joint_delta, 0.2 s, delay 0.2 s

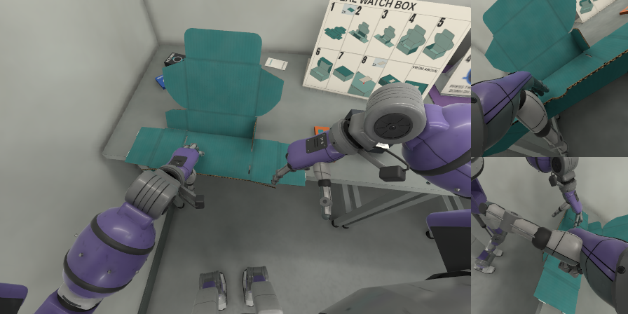R joints 26 65 -27 137 74 -74 -23, 272 -182 966, -6 -16 -98, 24 96 -17, 41, tips 123 19 41, 29 110 121, 5 40 64, -10 37 59. L joints 6 25 -31 127 -4 -65 29, 361 84 872, 16 -4 -99, -96 23 -16, 96, tips 16 12 123, 21 -106 124, 4 -107 125, -13 -107 121. Torso joints 510. Base. Head -6 60. Camera 102 -7 1388, 50 -5 -87, -10 -99 0

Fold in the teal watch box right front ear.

R488493485516472507492499t500500500i500500500m500500500r500500500 L497499499485496518502500t500500501i500500500r500500500 B500500500
